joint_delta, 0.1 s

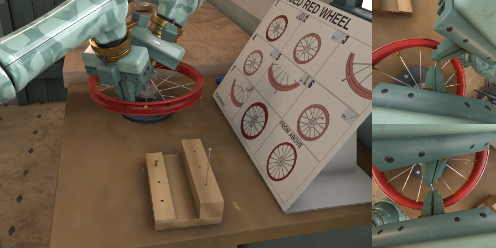R joints 92 -4 -69 69 -136 105 130, 541 131 75, 3 34 -94, 100 -7 0, 3. L joints 102 36 -88 74 -97 114 98, 543 167 80, -35 -40 -85, -92 -3 39, 0. Torso joints 225. Base. Camera 806 -490 406, -19 84 -50, 97 24 3

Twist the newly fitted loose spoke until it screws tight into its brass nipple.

R500501499502500501500497 L484562543632465380548499
